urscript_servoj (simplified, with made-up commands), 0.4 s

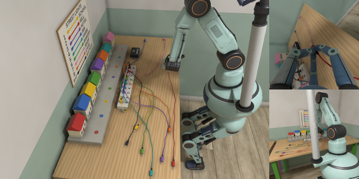R joints -10 22 141 -82 58 -8, 295 -148 870, 9 -81 -57, -6 57 -82, 2, tips 0 -4 143, 11 3 146, -11 3 146. Torso joints 211. Base. Camera 328 1078 1790, 11 -71 -69, -99 -13 -2
servoj([-0.1784, 0.3826, 2.4559, -1.4304, 1.0053, -0.1435])
rq_move(252)
set_thumb([0.000, -0.004, 0.143])
set_index([0.011, 0.003, 0.146])
set_middle([-0.011, 0.003, 0.146])
set_torso([0.211])
set_base([0.000, 0.000, 0.0000])

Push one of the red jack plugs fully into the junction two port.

servoj([-0.1791, 0.4166, 2.4449, -1.4419, 0.9854, -0.1098])
rq_move(238)
set_thumb([0.000, 0.005, 0.138])
set_index([-0.016, -0.005, 0.128])
set_middle([0.016, -0.005, 0.128])
set_base([0.000, 0.000, 0.0001])
